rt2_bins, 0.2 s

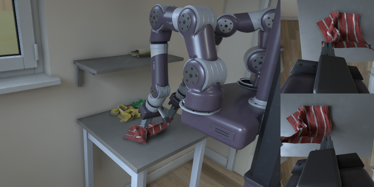R 369 -43 893, 41 5 -91, 12 -99 0, 2. L 369 134 896, 44 -9 -90, -21 -98 0, 4. Base. Camera -332 803 1407, 70 -63 -35, -66 -75 5

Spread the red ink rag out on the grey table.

0 117 126 117 128 130 130 241 118 126 117 128 133 129 239 128 128 128
